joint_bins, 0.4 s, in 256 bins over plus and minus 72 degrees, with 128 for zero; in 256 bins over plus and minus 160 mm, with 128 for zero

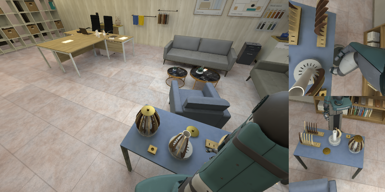R joints 55 12 145 23 101, 258 -231 1123, 55 24 -80, -73 -33 -60, 17, tips 15 24 124, 15 69 125, 6 43 74. Torso joints 861. Base. Camera 23 168 1820, 75 -4 -66, -6 -100 0

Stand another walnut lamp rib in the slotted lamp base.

148 147 110 127 168 44 128 128 128 128 128 128 128 128 128 128 128 128 128
